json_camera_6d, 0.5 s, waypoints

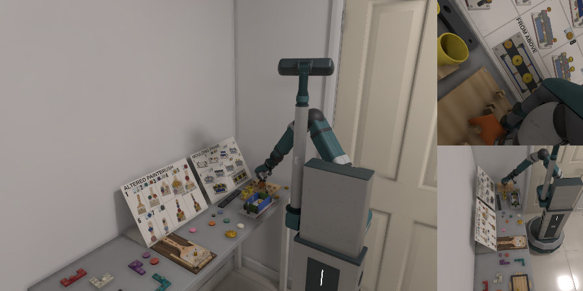R 269 217 1845, 21 82 54, -79 -18 59, 1, tips 14 37 125, 24 52 126, 6 54 126. Base. Camera 870, -3 -94 -33
{"arm": {"position": [0.269, 0.217, 1.845], "rotation": [-0.575, 0.549, -0.607, -0.790, -0.178, 0.587], "gripper": 0.001, "thumb": [0.014, 0.037, 0.125], "index": [0.024, 0.052, 0.126], "middle": [0.006, 0.054, 0.126]}, "base": [0.000, 0.000, 0.000]}

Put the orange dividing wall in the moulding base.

{"arm": {"position": [0.264, 0.189, 1.819], "rotation": [-0.505, 0.586, -0.634, -0.828, -0.122, 0.547], "gripper": 0.000, "thumb": [0.015, 0.048, 0.122], "index": [0.023, 0.049, 0.125], "middle": [0.006, 0.052, 0.124]}, "base": [0.000, 0.000, 0.000]}
